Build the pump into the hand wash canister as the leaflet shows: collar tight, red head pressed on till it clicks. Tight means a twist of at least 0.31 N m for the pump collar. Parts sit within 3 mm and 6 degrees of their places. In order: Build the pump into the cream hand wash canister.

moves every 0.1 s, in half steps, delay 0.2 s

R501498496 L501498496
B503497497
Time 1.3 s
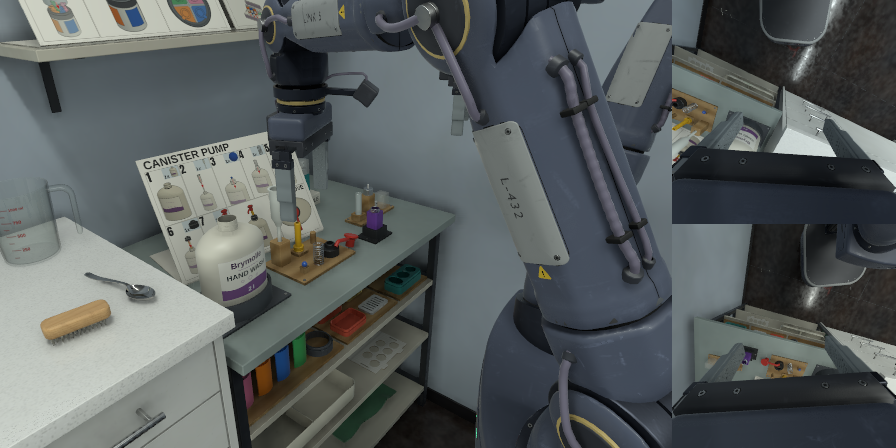C525 R556556477500600500468500405110e610491422 L485564404500600500467500405110e522497336

B510490489
B519479477
R500502506 L500502506 B527468466
B534460457
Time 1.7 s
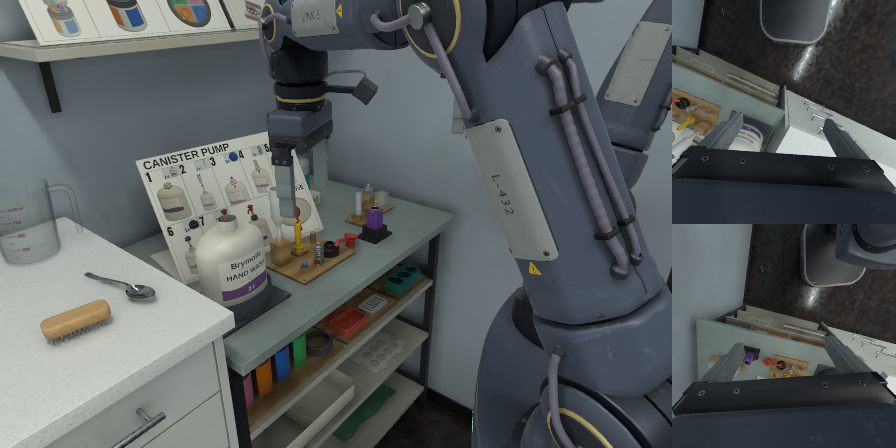C525 R557556482500600500465500406110e610491426 L484564411500600500465500406110e519497343

B539455452
B541452449
B542450447
B539453450
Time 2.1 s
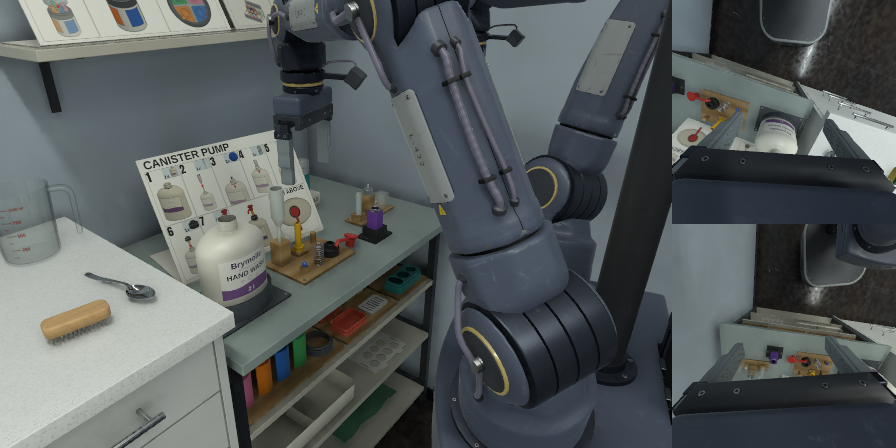C525 R565556508500600500453500412110e611491444 L484564447500600500453500412110e509497374

B535459456
B528468465
B520478475
B511488487
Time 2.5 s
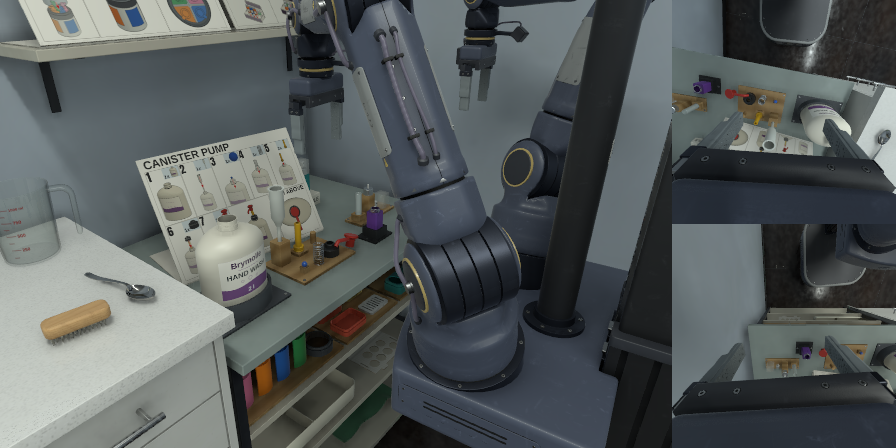C525 R577557531500600499442499419110e614491461 L488564481500600499442499419110e504497404

hold
hold
hold
hold
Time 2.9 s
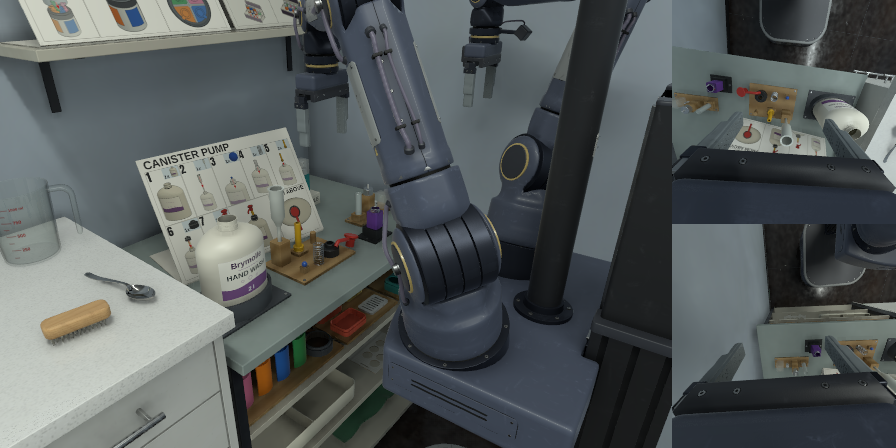C525 R579556534500600500440500420110e614491464 L490564486500600500440500420110e504497409

hold
hold
hold
R477514494500510500495 L479510509500502500490
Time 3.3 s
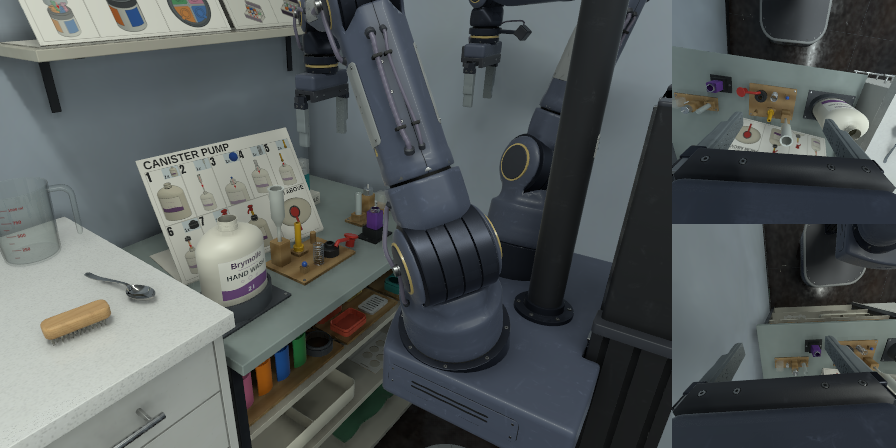C525 R579556534500600500440500420110e614491464 L490564487500600500440500420110e504497410

R450530492500522500489 L456522522500502500476
R429544491500532500500 L432536535500502500500
R419550489500536500482 L423542540502504501461
R415552488500538500500 L421550541502504501500
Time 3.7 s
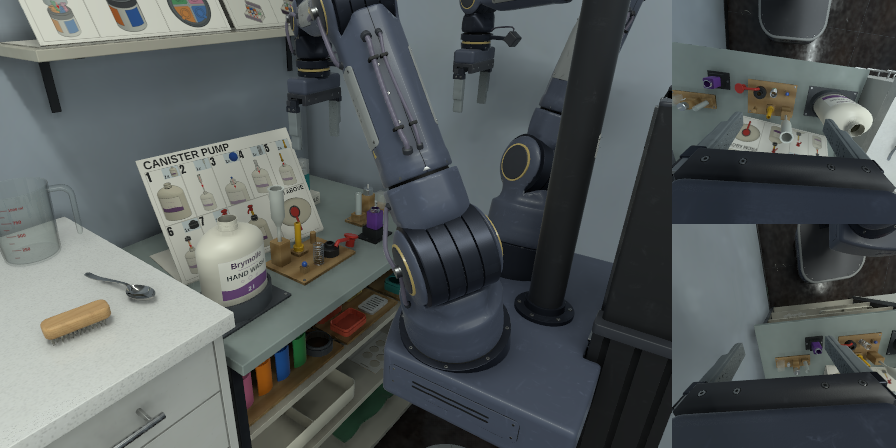C525 R571562533500600500430500428105e613491469 L482568491500600499439500421104e500501416

R419550487502538501493 L426552539502504501466
R418552487502538501500 L431564537500504500500
R418552487501538503494 L442572530502504501500
R417552489499538502500 L461570520
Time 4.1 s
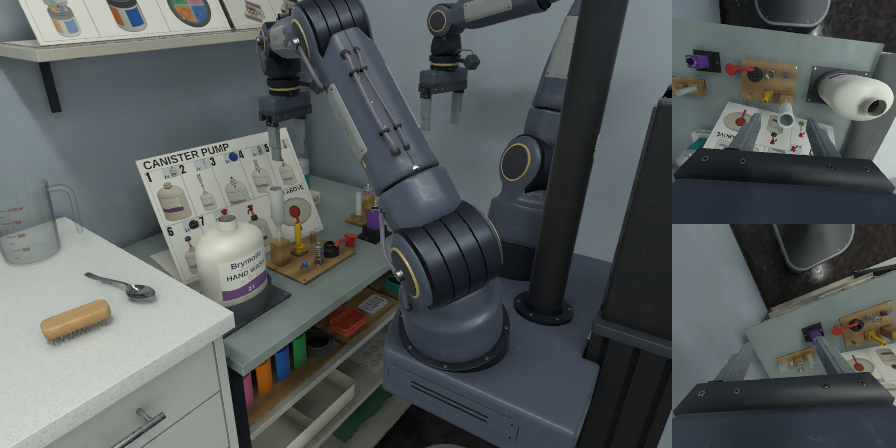C525 R553573531501600500413501450085e609492481 L466579500500600499437500423056e493512427

R418550487500538500493 L480556508
R415552488502538501500 L493532502
R415554488501538503494
R417560489501538503500
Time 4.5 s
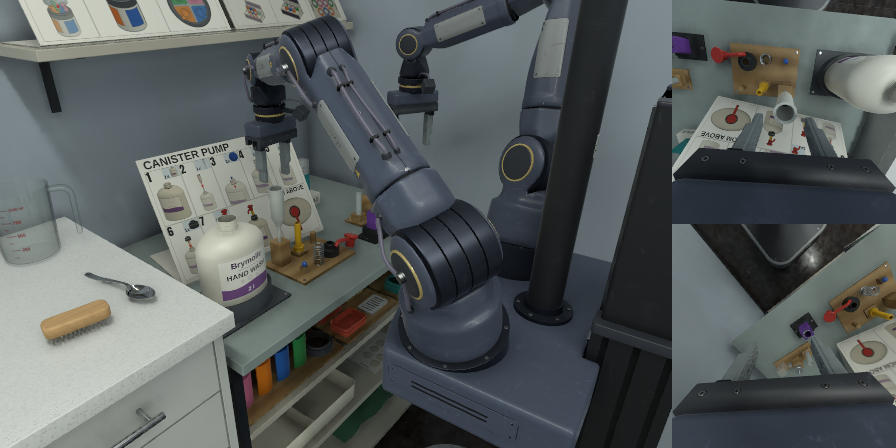C525 R536584530501600500403501475072e600496496 L461592503500600500436500423056e489518431

R418564487500538500493 L503496497500500500500
R423566489500538500500
R431568490502538501493
R441570491501540503500
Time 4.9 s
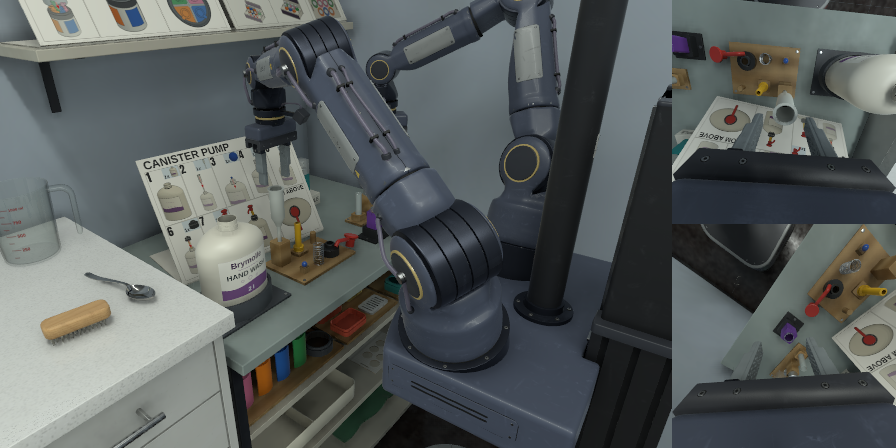C525 R519597528501600499400501501059e585502508 L461592503500600500436500423056e490517431

R450570492501538503500
R460572494501538503500
R466574494502538501500e440538523
R476572495500540500500
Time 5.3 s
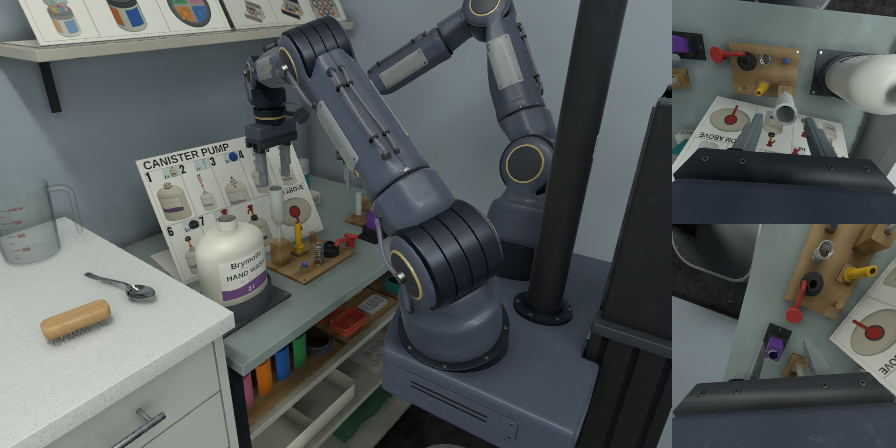C525 R508612527500600500404500528052e571509514 L461591503500600500436500423056e490517431

R482572498500538500500
R491566497502528501500
R497558497502520501500
R501534498
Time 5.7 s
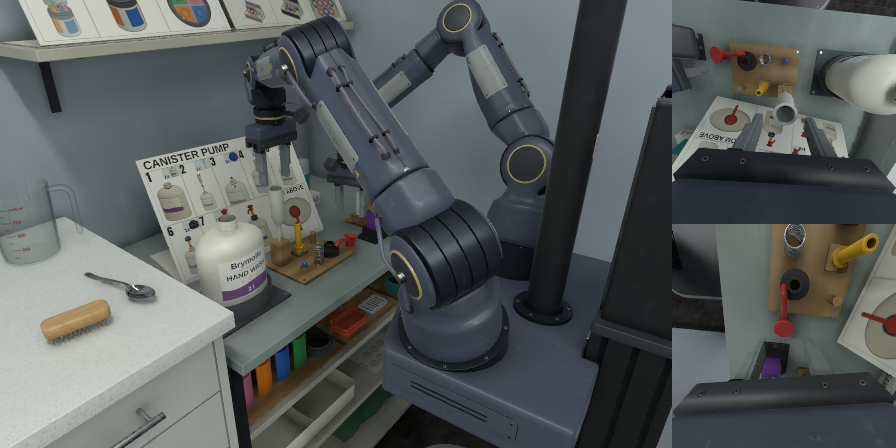C525 R504627526501600500414501552052e561516517 L461591503500600500436500423056e490517431

R503512499499504502500
hold
hold
hold
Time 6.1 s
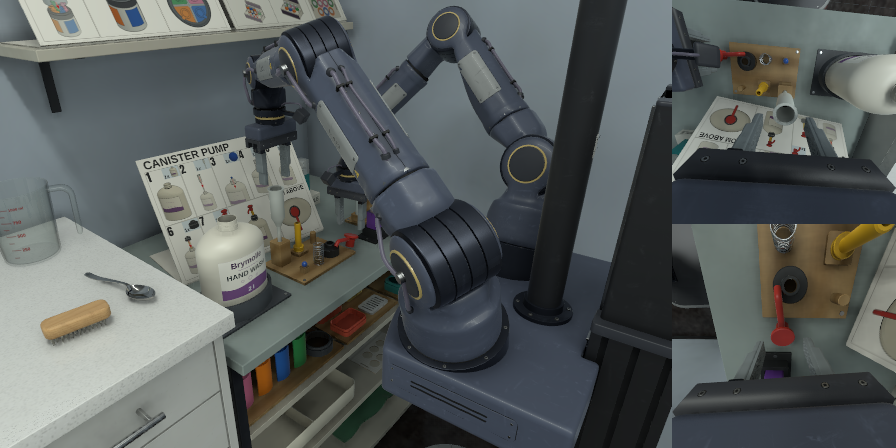C525 R504632526500600500417500556052e559518518 L461591503500600500436500423056e490517431

hold
hold
L501498496
R501496496
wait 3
R501520498501500498500 L500512496
